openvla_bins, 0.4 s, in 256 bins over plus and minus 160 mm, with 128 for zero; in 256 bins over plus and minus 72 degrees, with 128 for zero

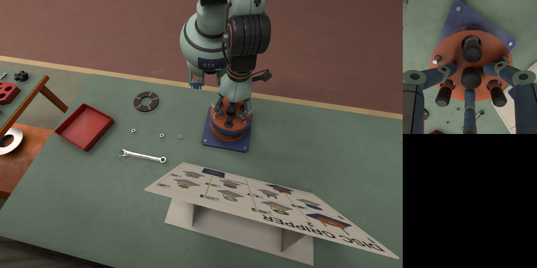R 94 -79 601, 1 48 88, -21 86 -46, 46, tips 0 -31 147, 27 16 146, -27 15 146. Base. Camera 614, -2 -48 -88

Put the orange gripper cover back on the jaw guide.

128 120 114 128 129 128 82 128 128 128 128 128 128 128 128 128 128 128 128
